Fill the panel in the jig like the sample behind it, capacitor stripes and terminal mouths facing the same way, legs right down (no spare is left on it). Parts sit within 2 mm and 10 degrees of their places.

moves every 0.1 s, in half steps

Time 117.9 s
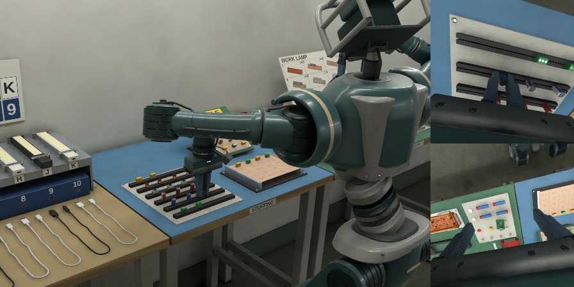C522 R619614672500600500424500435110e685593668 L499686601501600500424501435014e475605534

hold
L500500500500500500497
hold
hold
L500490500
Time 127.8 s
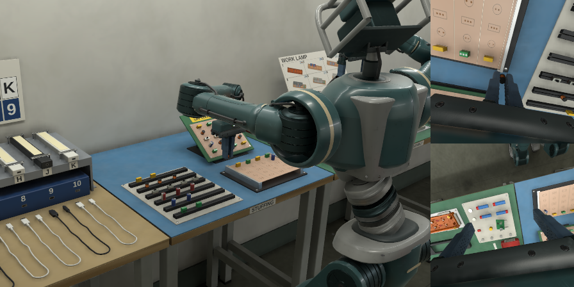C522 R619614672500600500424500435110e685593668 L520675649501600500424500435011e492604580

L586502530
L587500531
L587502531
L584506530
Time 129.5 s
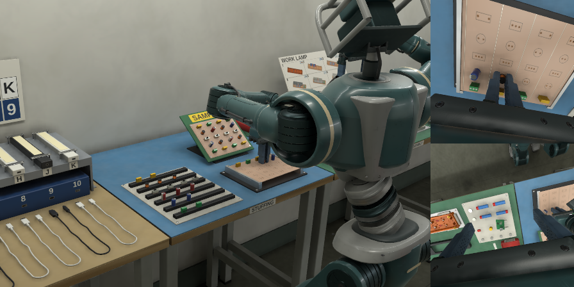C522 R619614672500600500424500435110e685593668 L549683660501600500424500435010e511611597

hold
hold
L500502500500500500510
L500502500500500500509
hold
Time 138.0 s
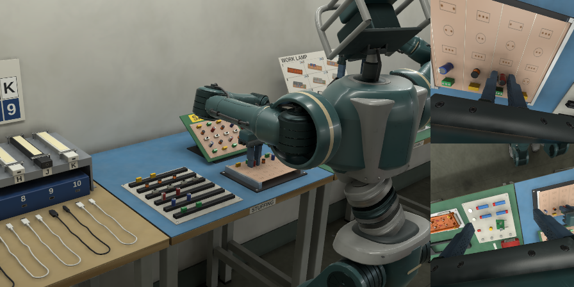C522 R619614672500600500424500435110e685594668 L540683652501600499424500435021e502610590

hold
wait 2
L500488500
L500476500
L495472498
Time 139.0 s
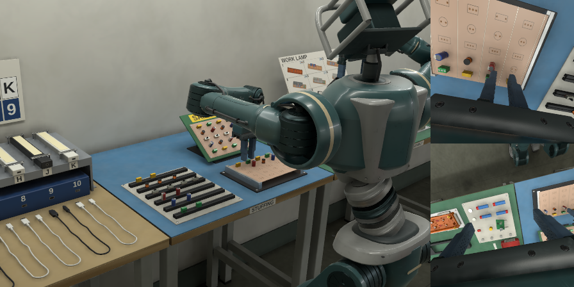C522 R619614672500600500424500435110e685594668 L532676649501600500424500435021e497606585

Re503492497 L416498470e458488451
L413500469
L415500468
L415498468
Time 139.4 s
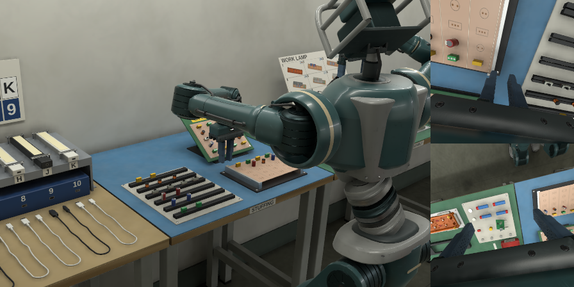C522 R619614672500600500424500435110e685593667 L513676642501600500424501435021e488604574

L415500468
L415500468
L416502470
L416504470
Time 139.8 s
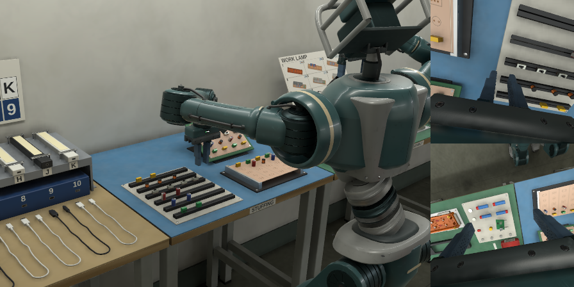C522 R619614672500600500424500435110e685593667 L494676635501600500424501435021e482605563

L417508469500500500500
L427514472
L442518478
L462518488
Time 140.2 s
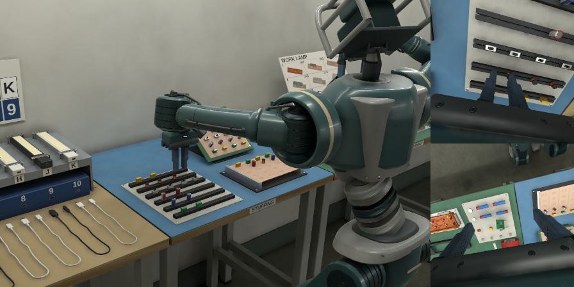C522 R619614672500600500424500435110e685593667 L478679629501600500424501435021e479607556

L481514494
L492508496
hold
hold
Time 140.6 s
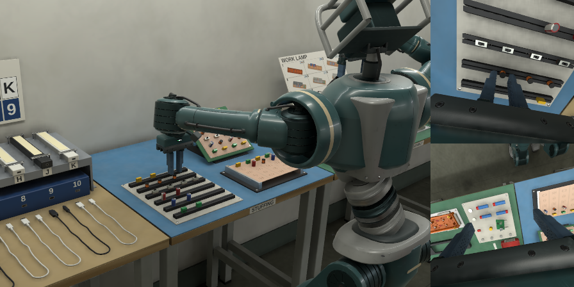C522 R619614672500600500424500435110e685593667 L475681628501600500424501435021e479608556

hold
L500510500
L498520501
L498522501
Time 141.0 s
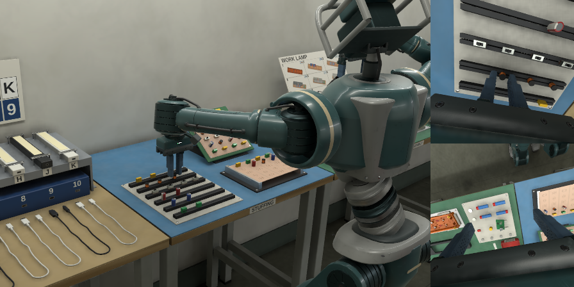C522 R619614672500600500424500435110e685593667 L475684628501600500424500435021e479609556

L500518500500500500497
L502512499
L500506500500500500497
hold
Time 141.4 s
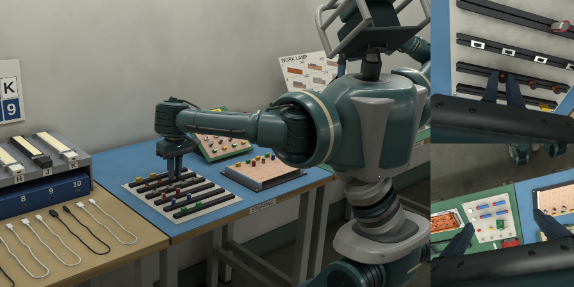C522 R619614672500600500424500435110e685593667 L475686628501600500424500435015e479610557

L501502502500500500497
hold
L500500500500500500497
hold
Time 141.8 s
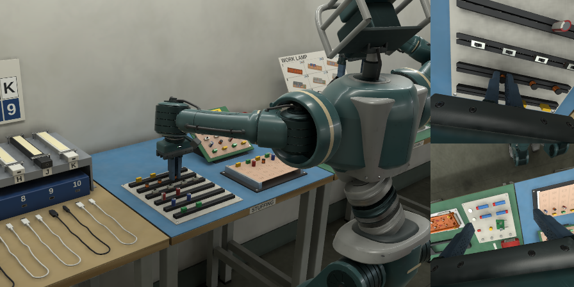C522 R619614672500600500424500435110e685593667 L475686628501600500424500435011e480610557

hold
hold
L499498498
hold
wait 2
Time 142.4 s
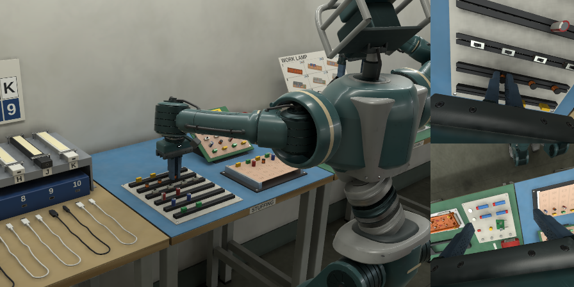C522 R619614672500600500424500435110e685593667 L475686628501600500424500435011e479610556

L500490500
L502478499
L507462502e498472494
L514452504e499470498
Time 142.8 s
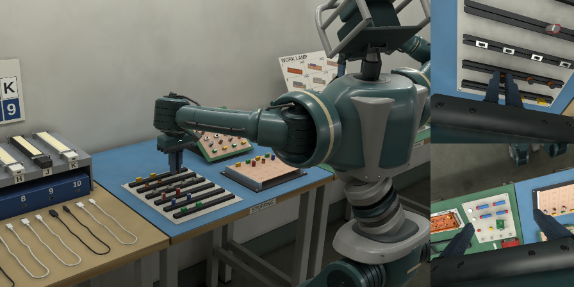C522 R619614672500600500424500435110e685592667 L476679628500600500424500435011e479607556

L536458511
L561474517
L578488524
L588496527
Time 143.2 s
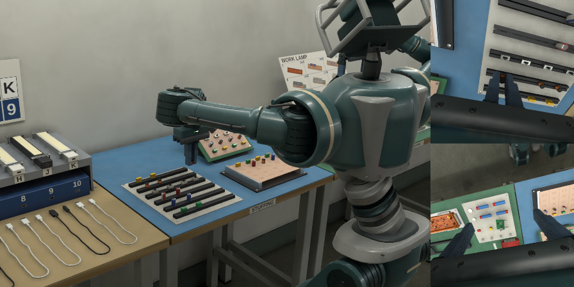C522 R619614672500600500424500435110e686592667 L490674633501600500424500435011e480604559

L591498526
L592498528
L592500528
L591502526
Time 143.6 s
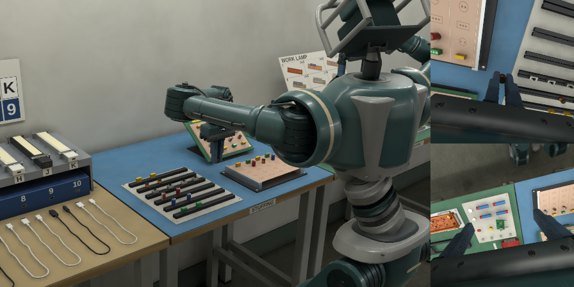C522 R619614672500600500424500435110e686592667 L511674639501600500424500435011e485604569

L591504526e533494552
L589508526e535498552
L573514521
L551520514
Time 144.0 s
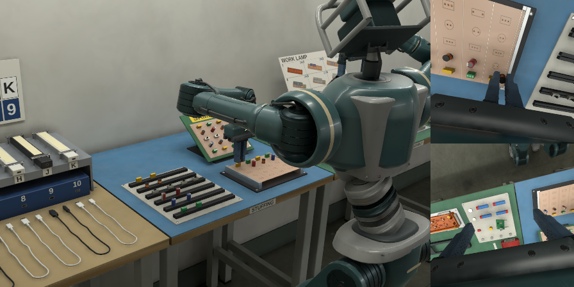C522 R619614672500600500424500435110e685592667 L528677644501600499424500435011e492604580

L528524507
L512522504
L503514501
L500506500
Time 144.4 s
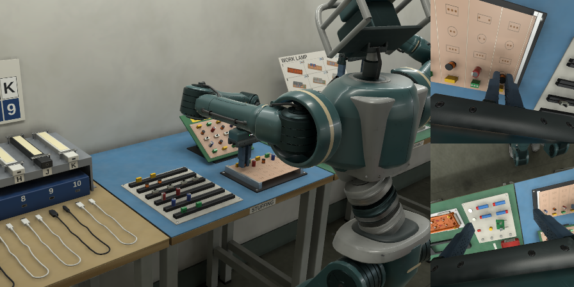C522 R619614672500600500424500435110e686592667 L531680645501600499424500435011e494607582

L500502500
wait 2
L500500500500500500497
L500502500500500500497
L501506502500500500497
L501512502500500500497
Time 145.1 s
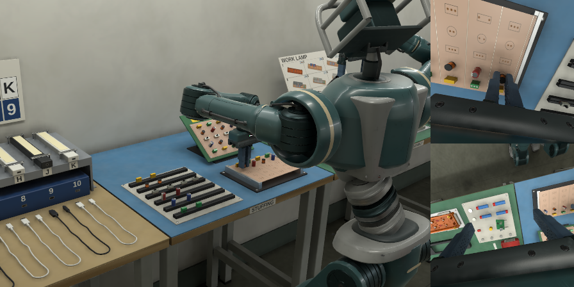C522 R619614672500600500424500435110e686592667 L531681645501600500424501435011e494607583

L500512500500500500497
L500508500500500500497
hold
L500500500500500500497
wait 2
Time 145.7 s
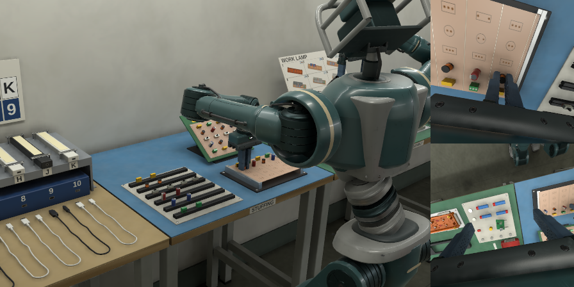C522 R619614672500600500424500435110e686592667 L531683645501600500424501435011e494608583

L500500500500500500509
hold
hold
hold
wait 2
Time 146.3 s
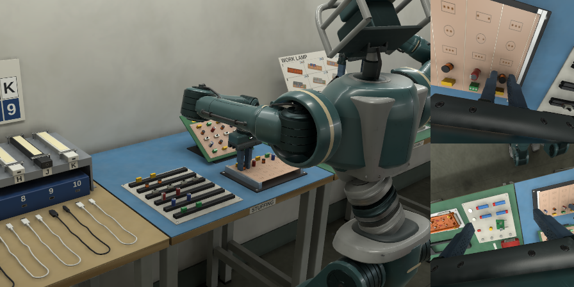C522 R619614672500600500424500435110e686592667 L531683645501600500424501435020e494608583

L500488500
L497476499
L492472496
L487474494500500500509
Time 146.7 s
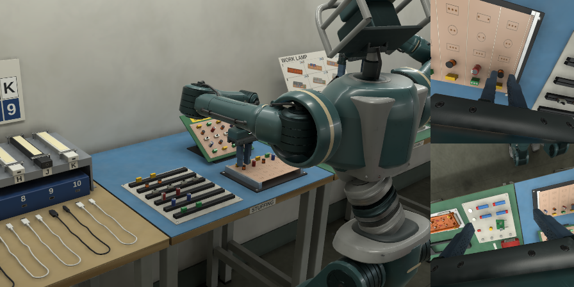C522 R619614672500600500424500435110e686592667 L530679644501600500424500435020e494606582

L465480485
L445488475
L435494470
L432498468
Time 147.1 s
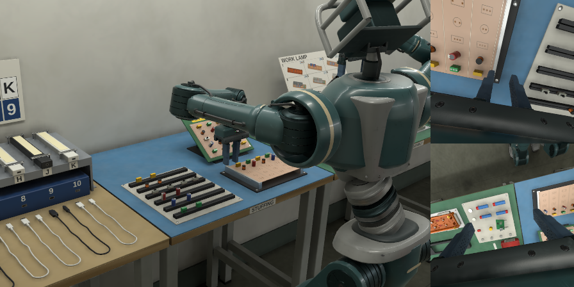C522 R619614672500600500424500435110e686592667 L518676639501600500424501435029e488604574

L430500469
L430500469
L432504468501500502500
L435508470
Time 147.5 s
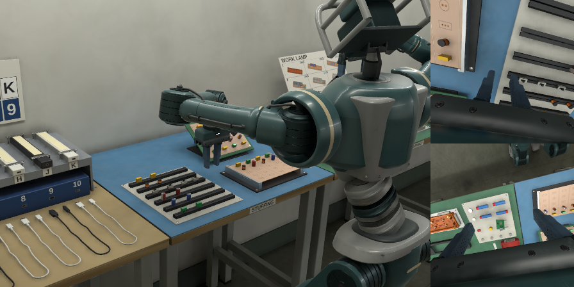C522 R619614672500600500424500435110e686592667 L503676632500600500424501435029e482604563

L437514471e485500463
L445518475
L463518485
L480514492
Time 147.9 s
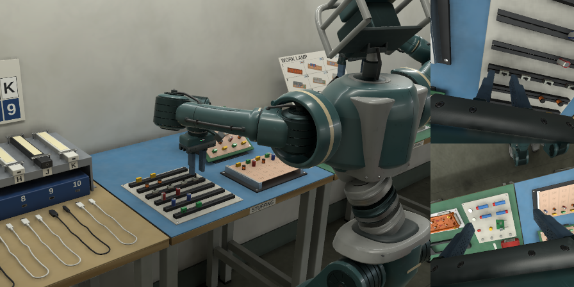C522 R619614672500600500424500435110e685592667 L492680627500600500424501435029e479605556

L492508496
hold
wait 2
L500500500
L500506500
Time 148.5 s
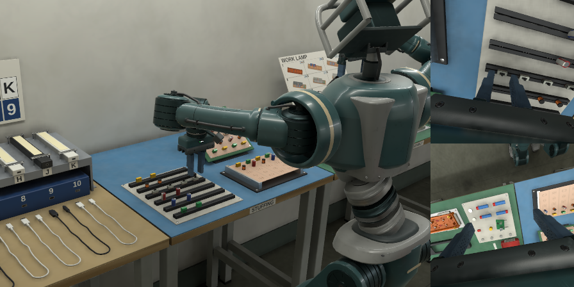C522 R619614672500600500424500435110e685592667 L492681627500600500424500435029e479606556

L499516498
L499522498499500498500
L500520500
L502516499500500500497
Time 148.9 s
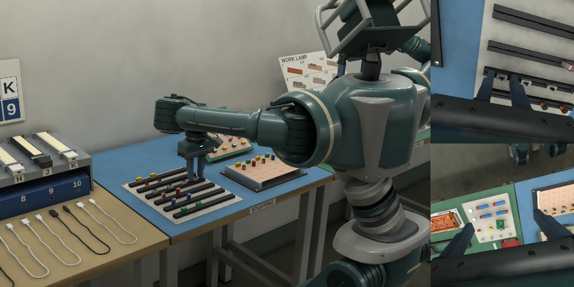C522 R619614672500600500424500435110e685592667 L492685627501600500424501435028e479608556

L500508500
L500504500500500500497
hold
L500500500500500500497
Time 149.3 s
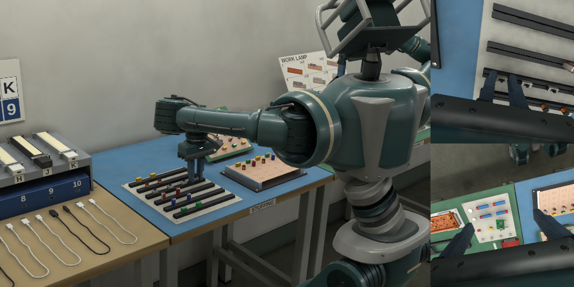C522 R619614672500600500424500435110e685592667 L492686626501600500424501435019e479608556

hold
L500498500500500500497
hold
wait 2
L500492500
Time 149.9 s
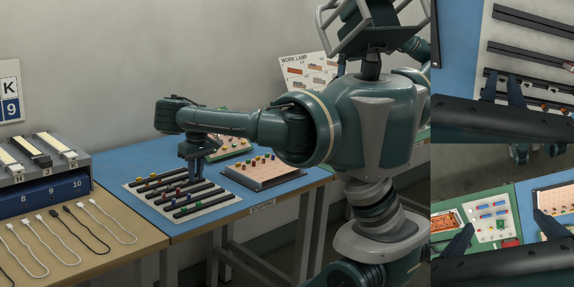C522 R619614672500600500424500435110e685592667 L492685626501600500424501435019e479608556

L501480502
L505462502
L513452506
L534458518
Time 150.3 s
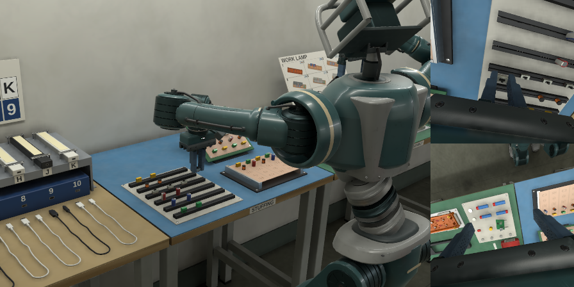C522 R619614672500600500424500435110e685592667 L494677628501600500424501435019e479605556

L558474529
L574488536
L579496540e526492557
L584500541
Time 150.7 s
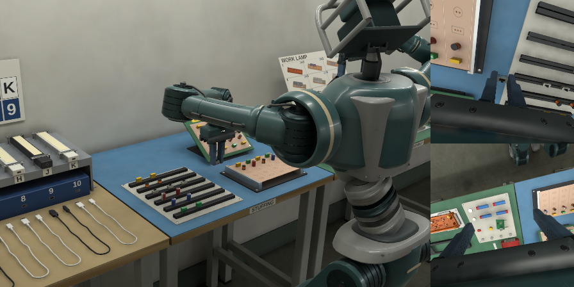C522 R619614672500600500424500435110e685592667 L511674636501600500424500435019e483603566

L584500541
L584500541
L585500543
L584500541
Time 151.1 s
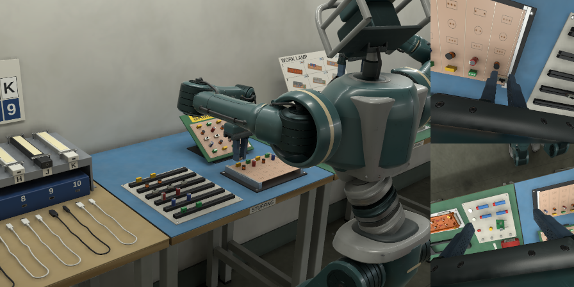C522 R619614672500600500424500435110e685592667 L530674645501600499424500435019e492604580

L584500541
L584500541
L584500541
L584502541
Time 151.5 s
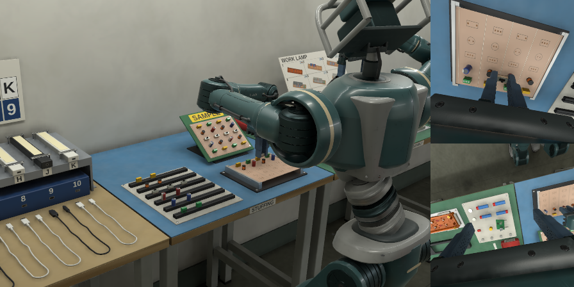C522 R619614672500600500424500435110e685592667 L548674655501600499424500435019e505605593

L581506540
L566514532
L546522522
L525524512
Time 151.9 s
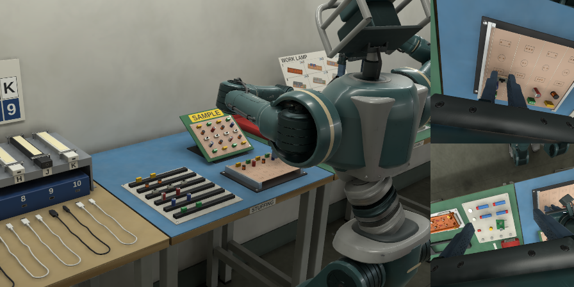C522 R619614672500600500424500435110e685592667 L561678661501600499424500435019e518608601

L511520507
L503512503
L500506500
L500502500
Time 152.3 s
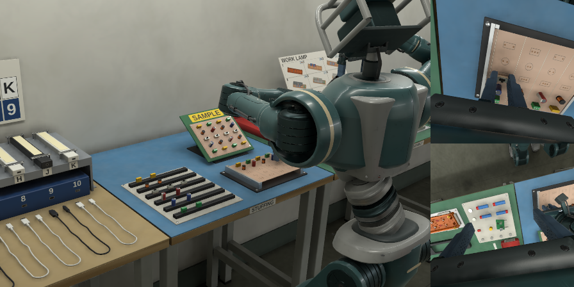C522 R619614672500600500424500435110e686592667 L562681662501600500424500435019e520610602

hold
hold
L500500500500500500494
hold
L500506500
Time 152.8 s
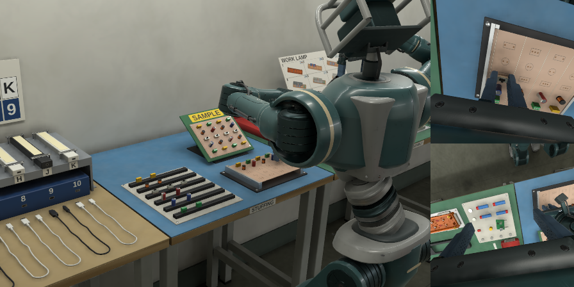C522 R619614672500600500424500435110e686592667 L562681662501600500424500435018e520610602

L500512500
L500512500
L500508500
hold
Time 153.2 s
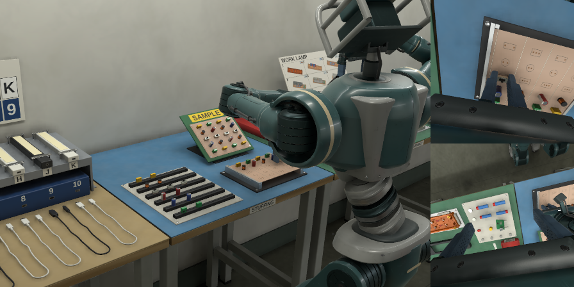C522 R619614672500600500424500435110e686592667 L562682662501600500424500435018e520611602

hold
L500500500
L500492500
L500490500
hold
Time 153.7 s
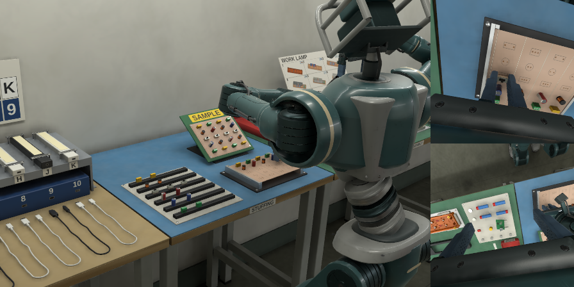C522 R619614672500600500424500435110e686592667 L562681662501600500424500435018e520610602

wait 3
L498502501
L498508501
L500512500
L500510500
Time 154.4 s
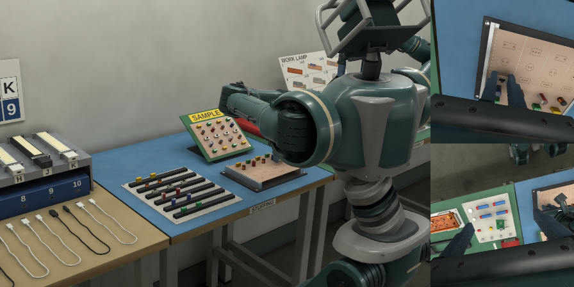C522 R619614672500600500424500435110e686592667 L562682662501600500424500435018e520611602

L500508500
hold
hold
L500500500
L502492499
